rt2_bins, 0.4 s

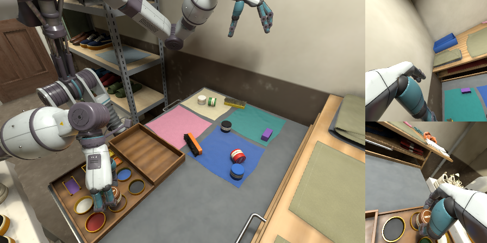R 461 -283 78, 0 0 -100, 62 -79 0, 41, tips 22 26 153, 30 86 155, 6 88 154. L 634 427 420, 17 4 -98, -96 -22 -18, 119, tips 21 14 152, 30 -130 154, 6 -130 154. Base. Camera 804 -412 606, -39 66 -64, 87 50 -2

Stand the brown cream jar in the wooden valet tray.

0 132 129 122 128 128 128 199 128 128 128 128 128 128 128 128 128 128 128 128 128 128 128 0 128 128 128 128 128 128 128 128 128 128 128 128
